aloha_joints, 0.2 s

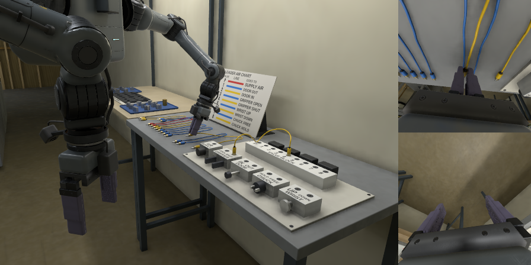R joints -34 97 8 136 -67 -14 136, 261 -383 157, 0 0 -100, 0 100 0, 94. L joints 62 83 -104 99 -64 8 -39, 224 478 42, -30 -22 -93, 61 -79 -1, 11. Torso joints 573. Base. Camera 549 -805 456, -21 93 -30, 97 23 1
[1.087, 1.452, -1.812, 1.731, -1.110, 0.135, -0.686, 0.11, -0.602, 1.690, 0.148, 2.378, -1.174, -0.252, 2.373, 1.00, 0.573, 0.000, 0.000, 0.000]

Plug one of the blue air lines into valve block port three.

[1.054, 1.433, -1.818, 1.725, -1.036, 0.122, -0.622, 0.00, -0.601, 1.690, 0.148, 2.378, -1.174, -0.252, 2.372, 1.00, 0.573, 0.000, 0.000, 0.000]
